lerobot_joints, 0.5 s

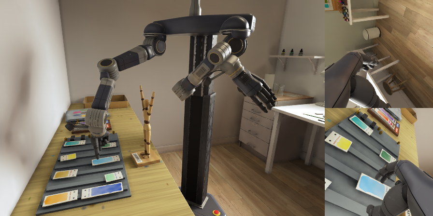R joints 15 66 -109 40 78 -97 166, 487 -250 92, -2 -2 -100, -69 -72 3, 57, tips 15 11 124, 24 83 125, 6 83 125, -10 40 66, -22 39 60. L joints -70 46 82 135 -95 -93 -35, 200 341 355, -70 29 -65, -58 -76 29, 96, tips 15 12 123, 21 -106 124, 4 -106 125, -13 -107 122, -28 -104 102. Torso joints 687. Base. Camera 1026 417 533, -82 -50 -27, -52 85 1
{"right_j1.pos": 14.8, "right_j2.pos": 65.6, "right_j3.pos": -109.3, "right_j4.pos": 39.8, "right_j5.pos": 77.6, "right_j6.pos": -96.6, "right_j7.pos": 166.0, "right_grip.pos": 59, "right_thumb_x.pos": 14.9, "right_thumb_y.pos": 10.8, "right_thumb_z.pos": 124.2, "right_index_x.pos": 23.9, "right_index_y.pos": 82.6, "right_index_z.pos": 125.4, "right_middle_x.pos": 6.3, "right_middle_y.pos": 82.6, "right_middle_z.pos": 125.4, "right_ring_x.pos": -9.7, "right_ring_y.pos": 40.5, "right_ring_z.pos": 66.2, "right_little_x.pos": -21.6, "right_little_y.pos": 39.2, "right_little_z.pos": 59.7, "left_j1.pos": -69.6, "left_j2.pos": 45.9, "left_j3.pos": 81.7, "left_j4.pos": 135.1, "left_j5.pos": -95.3, "left_j6.pos": -92.8, "left_j7.pos": -34.8, "left_grip.pos": 100, "left_thumb_x.pos": 15.0, "left_thumb_y.pos": 12.0, "left_thumb_z.pos": 123.1, "left_index_x.pos": 21.1, "left_index_y.pos": -105.7, "left_index_z.pos": 124.2, "left_middle_x.pos": 4.0, "left_middle_y.pos": -106.2, "left_middle_z.pos": 125.3, "left_ring_x.pos": -12.5, "left_ring_y.pos": -106.9, "left_ring_z.pos": 121.5, "left_little_x.pos": -28.2, "left_little_y.pos": -104.4, "left_little_z.pos": 102.2, "t1.pos": 686.8, "forward.pos": 0.0, "left.pos": 0.0, "turn_left.pos": 0.0}

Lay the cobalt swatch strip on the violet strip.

{"right_j1.pos": 15.0, "right_j2.pos": 65.7, "right_j3.pos": -109.3, "right_j4.pos": 40.1, "right_j5.pos": 77.6, "right_j6.pos": -96.6, "right_j7.pos": 166.2, "right_grip.pos": 59, "right_thumb_x.pos": 14.9, "right_thumb_y.pos": 10.6, "right_thumb_z.pos": 124.2, "right_index_x.pos": 23.9, "right_index_y.pos": 82.7, "right_index_z.pos": 125.4, "right_middle_x.pos": 6.3, "right_middle_y.pos": 83.0, "right_middle_z.pos": 125.4, "right_ring_x.pos": -10.5, "right_ring_y.pos": 40.5, "right_ring_z.pos": 65.8, "right_little_x.pos": -21.5, "right_little_y.pos": 39.2, "right_little_z.pos": 59.8, "left_j1.pos": -69.7, "left_j2.pos": 45.8, "left_j3.pos": 81.8, "left_j4.pos": 135.2, "left_j5.pos": -95.3, "left_j6.pos": -92.9, "left_j7.pos": -34.8, "left_grip.pos": 100, "left_thumb_x.pos": 15.0, "left_thumb_y.pos": 12.0, "left_thumb_z.pos": 123.1, "left_index_x.pos": 21.1, "left_index_y.pos": -105.7, "left_index_z.pos": 124.2, "left_middle_x.pos": 4.0, "left_middle_y.pos": -106.2, "left_middle_z.pos": 125.3, "left_ring_x.pos": -12.6, "left_ring_y.pos": -106.9, "left_ring_z.pos": 121.5, "left_little_x.pos": -28.2, "left_little_y.pos": -104.4, "left_little_z.pos": 102.2, "t1.pos": 686.8, "forward.pos": 14.2, "left.pos": 13.0, "turn_left.pos": 0.5}
